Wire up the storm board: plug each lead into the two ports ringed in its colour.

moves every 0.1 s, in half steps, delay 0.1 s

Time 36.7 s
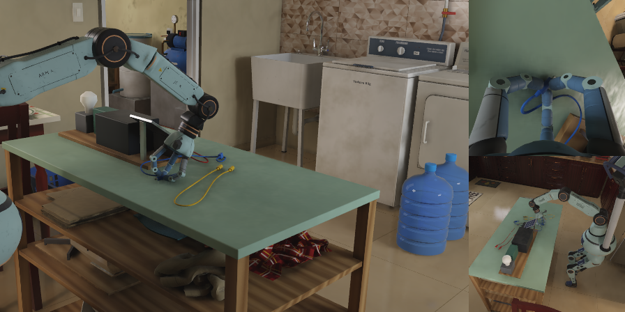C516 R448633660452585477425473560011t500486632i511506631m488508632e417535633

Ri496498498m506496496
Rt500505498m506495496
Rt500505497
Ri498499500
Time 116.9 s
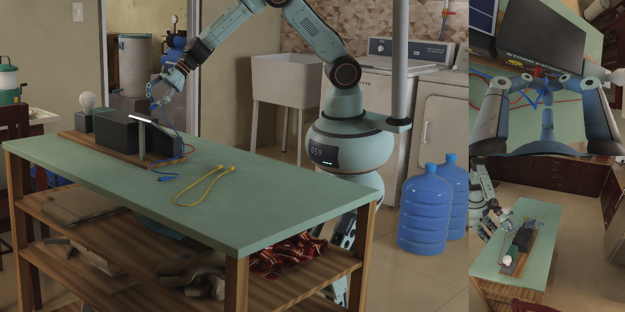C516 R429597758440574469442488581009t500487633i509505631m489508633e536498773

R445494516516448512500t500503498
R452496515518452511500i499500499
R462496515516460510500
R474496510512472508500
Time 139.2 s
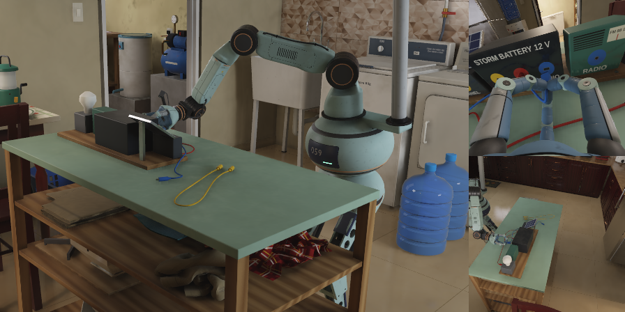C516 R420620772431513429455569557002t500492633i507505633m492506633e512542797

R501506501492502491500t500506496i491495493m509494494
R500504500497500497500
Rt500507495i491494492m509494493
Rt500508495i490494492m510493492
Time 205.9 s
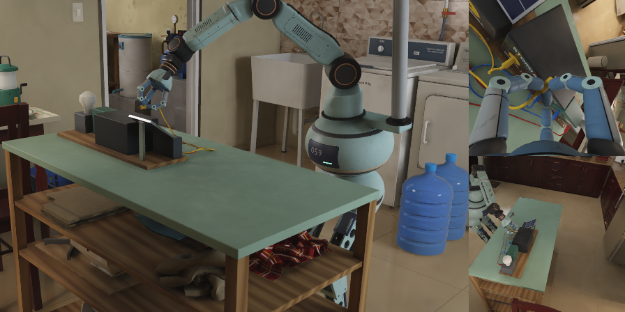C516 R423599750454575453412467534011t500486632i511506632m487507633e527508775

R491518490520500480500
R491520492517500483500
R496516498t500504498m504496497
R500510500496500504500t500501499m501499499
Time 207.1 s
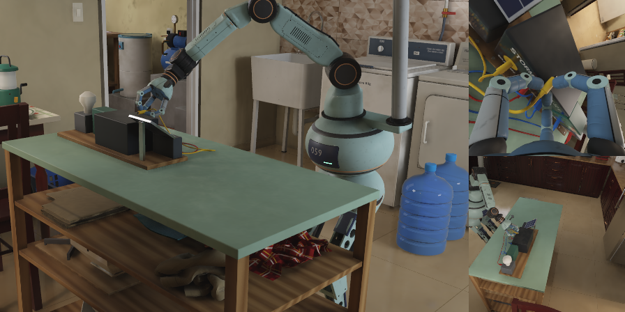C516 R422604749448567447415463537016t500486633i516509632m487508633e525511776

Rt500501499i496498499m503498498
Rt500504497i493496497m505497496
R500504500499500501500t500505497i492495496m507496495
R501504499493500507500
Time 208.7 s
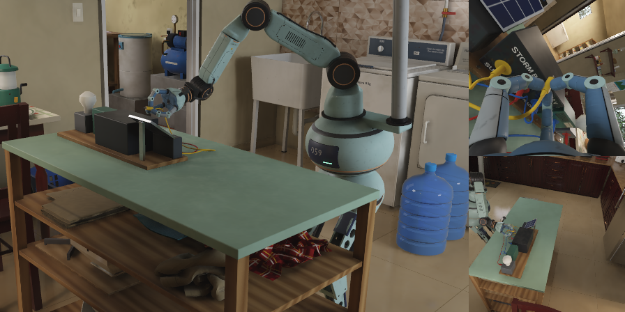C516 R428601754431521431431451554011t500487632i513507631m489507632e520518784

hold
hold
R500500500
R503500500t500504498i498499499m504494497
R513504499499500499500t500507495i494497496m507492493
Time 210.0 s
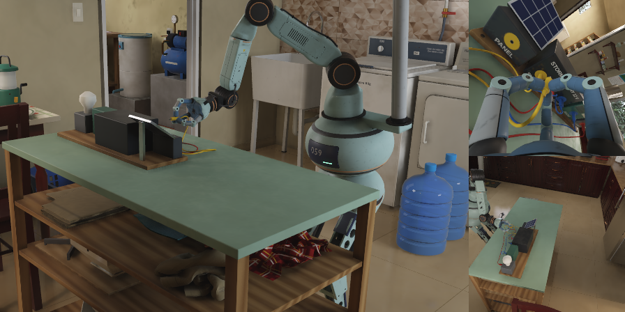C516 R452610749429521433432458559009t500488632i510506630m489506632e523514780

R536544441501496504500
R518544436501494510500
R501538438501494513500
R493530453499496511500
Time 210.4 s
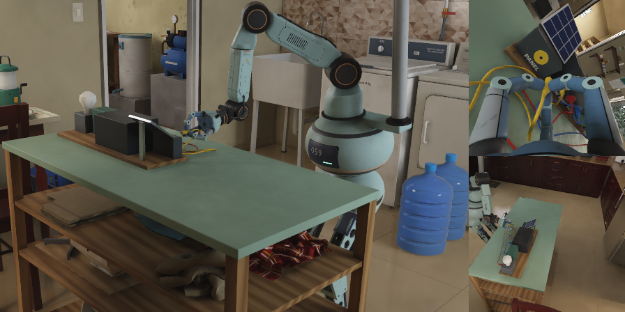C516 R461618739430520432432456558009t500488632i510506630m489506632e519521772

R492518470499498508500
R495508486500498506500t500509495i492495494m512493491
hold
hold
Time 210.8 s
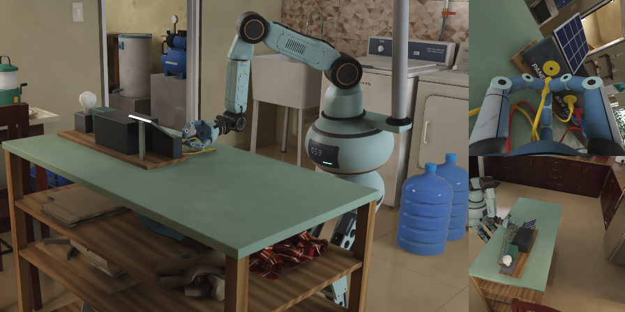C516 R459623729430514430434450556009t500488632i510506630m489506632e516528767

hold
hold
Rt500513491i486492489m517489486
Rt500516489i484490486m520488483
Ri483490485m520487482
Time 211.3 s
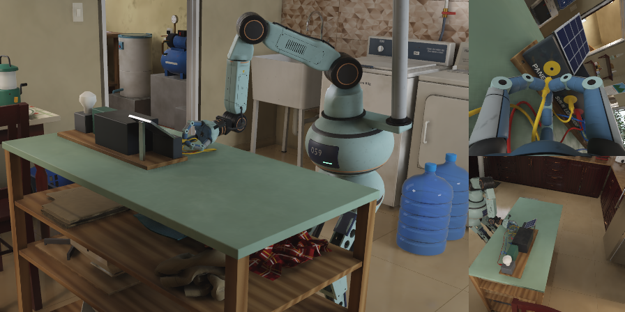C516 R459623729430514430434450556008t500488632i510506630m489507632e516529767

Rt500516489
Rm521487481
hold
hold
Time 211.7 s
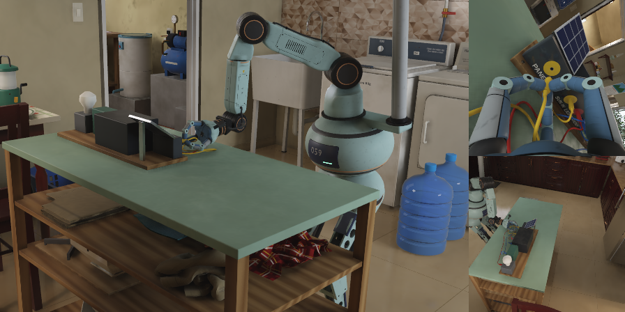C516 R459623729430514430434450556008t500489632i510506631m490508632e516529767

R496498496501500499500
R491496490504500496500t500514490i484490486m520487483
R485494484506502495500
R483492481506502495500
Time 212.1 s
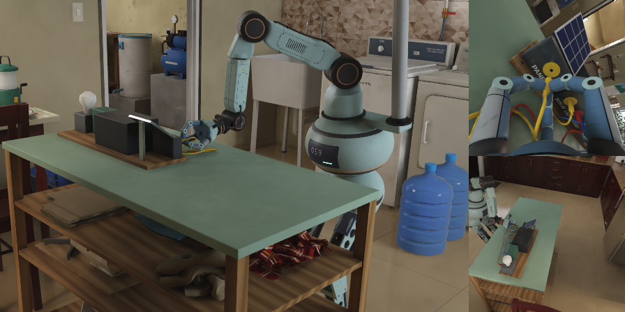C516 R458623728430516430433450555008t500489632i510506631m490508632e517527767

R484494482i485491487m519487484
R488498487501500499500
R492500491
R495498494
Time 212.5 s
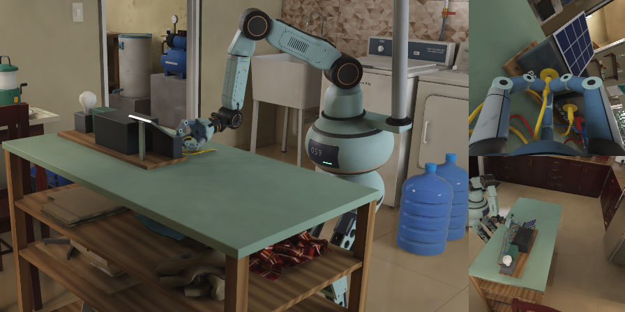C516 R455622725430519431432451554008t500489632i510506631m490508633e518525764

R496500496i484490486m519487482
Rt500516488i482489484m521486480
Rt500518486i480488481m523485477
Rt500519485i479488480m524484475
Rt500520483i477487477m526483472
R496500496t500521482i476486475m527483470
R493500493m527482470
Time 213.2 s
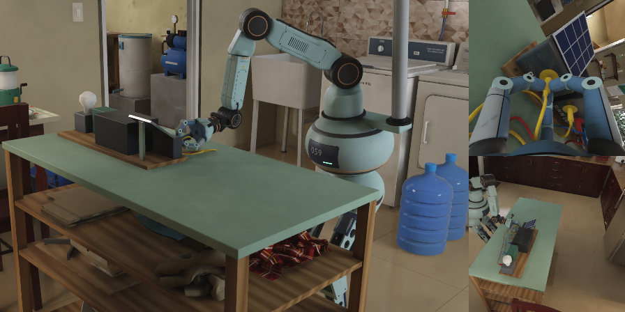C516 R455622724430519431432451554008t500489632i510506631m490508633e518525764

R489500488
R484500485
R483500483
R487500485
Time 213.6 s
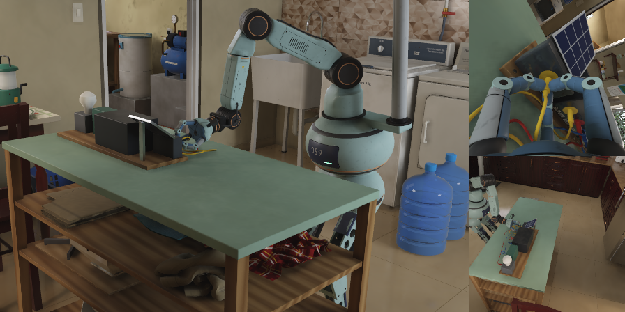C516 R454622724430520431432451554008t500489632i510506630m490508633e518525763

R487500488500500500500
hold
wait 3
R491500490
R495500494
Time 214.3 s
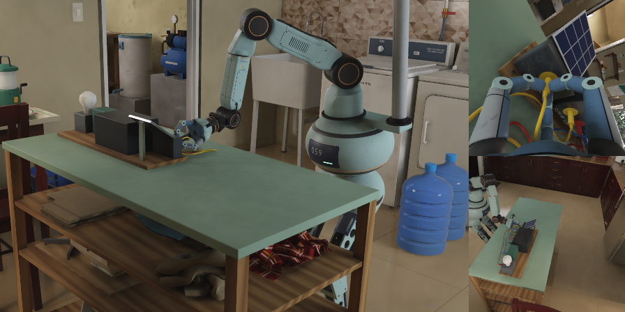C516 R453622723430520431432451554008t500489632i510506630m489508632e519525763

R499500499
R501500501
R503500503
Rt500520483i477486477m526483472
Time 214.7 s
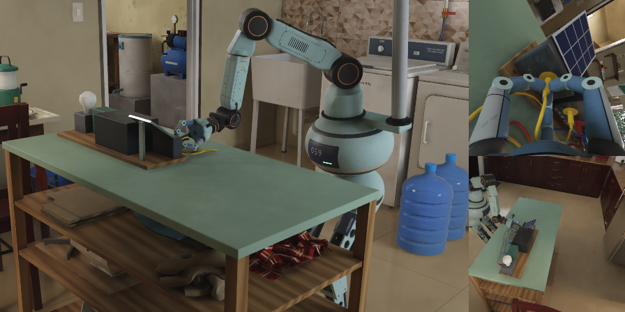C516 R454622723430520431432451554008t500489632i510506630m489508633e518525763

hold
Rt500522481i476486475m528482469
Rt500521482m527483470
Rt500515487i482489483m521486479
Rt500500497i497498496m505495493
Rt500490500i508504501m493502499
Rt500488501i510506502m491504500
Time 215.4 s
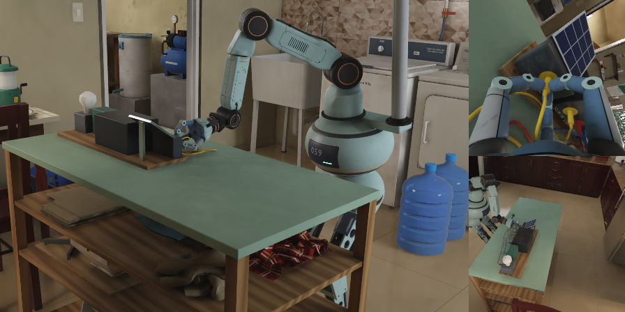C516 R454622723430520431432451554009t500487632i510506630m489507632e518525763

Rt500489501i511506503m490504501
Rt500496501i505503502m494503501
Rm499501500
R500498500t500502500i499500500m501500500
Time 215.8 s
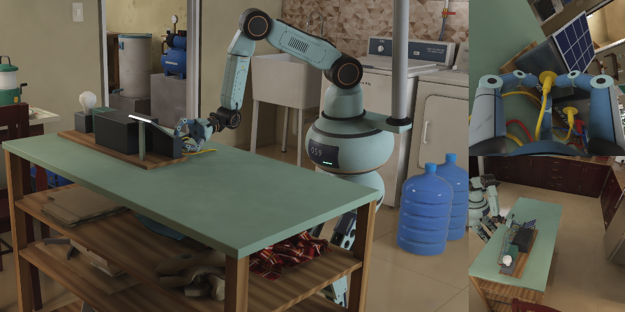C516 R454622723430520431432451554031t500476633i520511632m480511633e518525763

R500490500
R503480503
R505462506501500499500
R508448509503500495500t500494500i505503500m495503500
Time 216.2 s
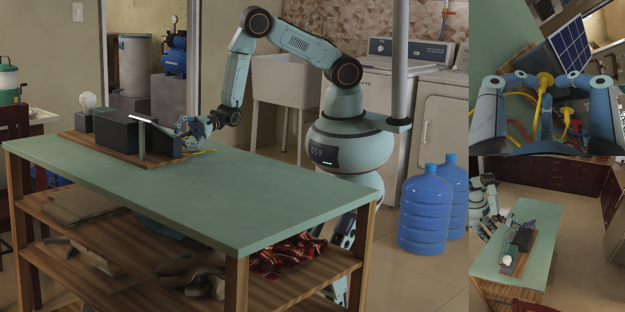C516 R454619724430520431432451554028t500478633i519511633m481511632e519523764

R513444512511498485500t500488504i516509510m484509510
R520442517523496474500t500483511i517510513m483510513
R530444522532494464500t500484512i515508511m486508511
R536444529539494457500i507504505
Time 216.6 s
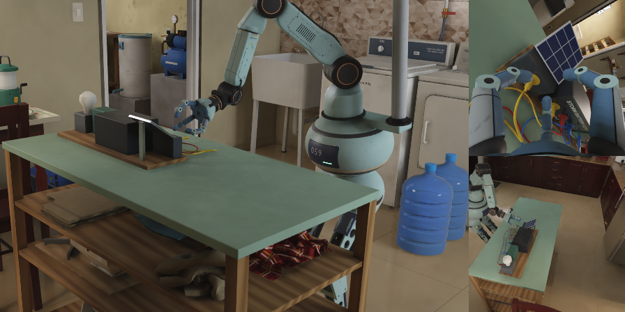C516 R458607727436538433424455547062t500464641i534520643m466520643e530506766

R530450537539500460500
R519456539537504467500t500498501
R509468532528502478500t500498501
R503480519518502490500
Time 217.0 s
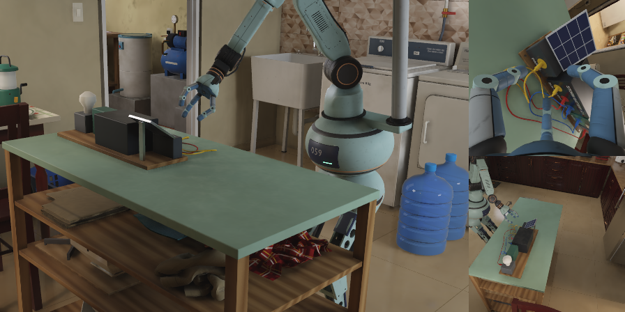C516 R465597735450570448413465536073t500456646i539523646m461522646e550488768

R499492508509502495500
hold
hold
hold
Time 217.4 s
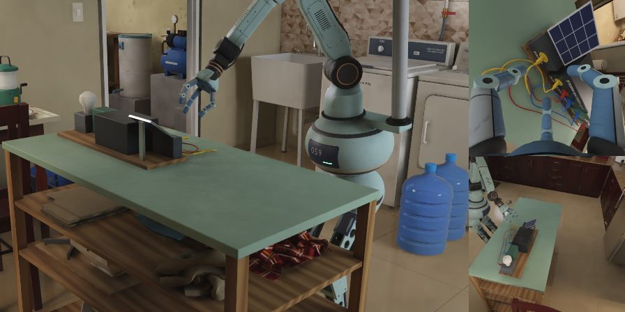C516 R465596737453574453413467535074t500455647i539523646m461522646e554485769

hold
R509492495t500489499i510505500m490506500
R522480489t500478499i519511500m480511500
R537464481t500480500m482510500
R548454473
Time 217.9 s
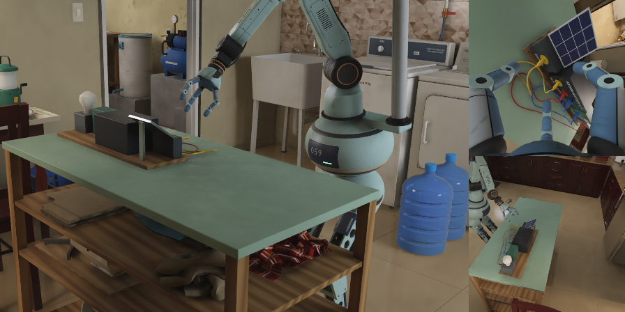C516 R468593735453574453413466535104t500440647i551530647m449530647e557484768

R556446469
R559444467
R557444471
R551450473
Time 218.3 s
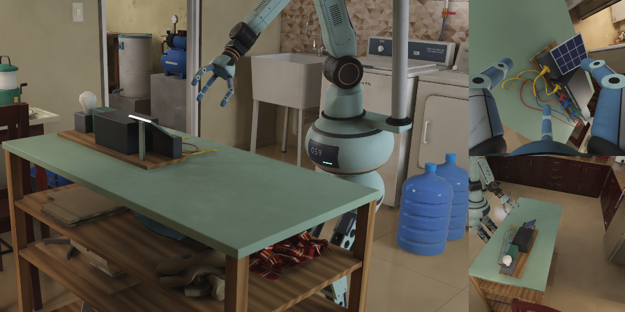C516 R479582729452574453413466535118t500433647i557533646m442533646e572477768

R538464480
R523478487
R510488494
hold
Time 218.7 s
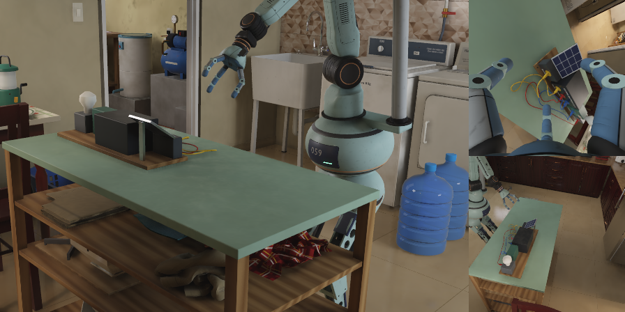C516 R488573725452574453413466535118t500433647i558533646m442533646e584474770

hold
hold
R500500500
hold
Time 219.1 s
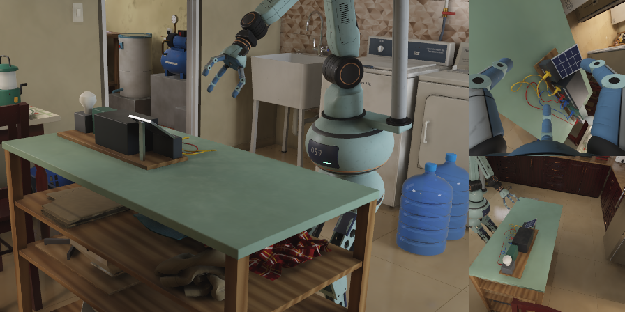C516 R488573725453574453413467535118t500433647i558533646m442533646e585474771

hold
hold
hold
hold
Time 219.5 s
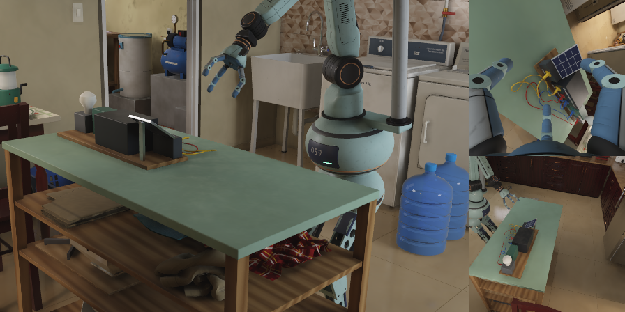C516 R488573725453574453412467535118t500433647i558533646m442533646e585474771

done
